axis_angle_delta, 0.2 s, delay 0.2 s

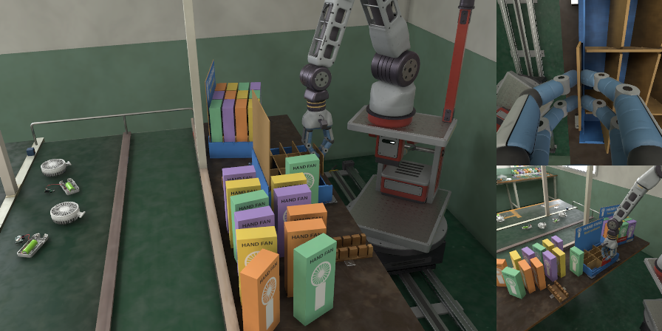R 650 -133 105, 4 8 -100, 65 -76 -4, 0, tips 18 -6 146, 18 7 146, -18 7 146, -18 -6 146. Base. Camera 1988 414 834, -75 -46 -47, -50 86 -4

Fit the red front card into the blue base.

position: 0.1 -0.3 -1.1; gripper: 0.1; thumb: 0.0 1.3 -0.6; index: 0.0 -1.8 -0.9; middle: 0.0 -1.8 -0.9; ring: 0.0 1.6 -0.8
